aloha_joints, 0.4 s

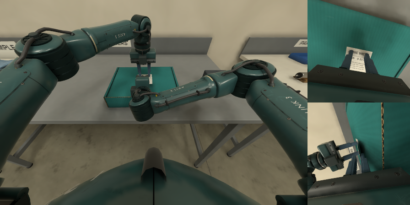R joints 90 9 -103 111 11 -96 15, 515 44 86, 97 5 -24, -24 -1 -97, 13. L joints 100 5 -95 47 -83 91 -136, 603 47 77, 7 0 -100, 3 -100 0, 34. Torso joints 273. Base. Head 0 45. Camera 110 0 363, 71 0 -71, 0 -100 0
[1.746, 0.083, -1.655, 0.827, -1.440, 1.588, -2.369, 0.31, 1.568, 0.152, -1.803, 1.934, 0.189, -1.676, 0.256, 0.12, 0.273, 0.000, 0.000, 0.000, -0.001, 0.787]

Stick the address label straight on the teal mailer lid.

[1.737, 0.084, -1.658, 0.828, -1.441, 1.582, -2.370, 0.31, 1.584, 0.147, -1.813, 1.964, 0.206, -1.703, 0.275, 0.12, 0.272, 0.000, 0.000, 0.000, -0.001, 0.787]
